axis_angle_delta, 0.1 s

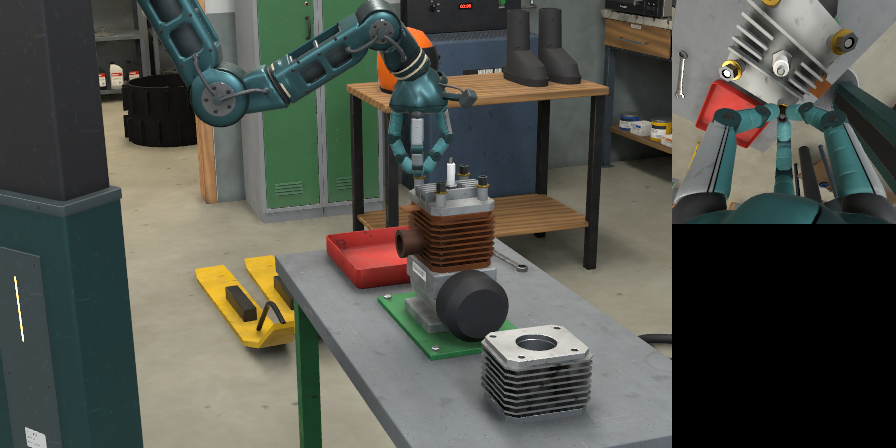R 356 -356 260, 0 1 -100, -84 55 1, 11, tips 0 -15 151, 10 6 151, -12 7 151. Base. Camera -1030 -1163 664, 78 55 -30, 57 -82 -3

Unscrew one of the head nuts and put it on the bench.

position: 0.1 0.0 0.1; rotation: -0.12 -0.01 -0.99 4.0; gripper: 0.0; thumb: 0.0 0.8 -0.3; index: -1.2 -0.7 -0.7; middle: 1.2 -0.6 -0.7
base: 0.0 0.0 0.0
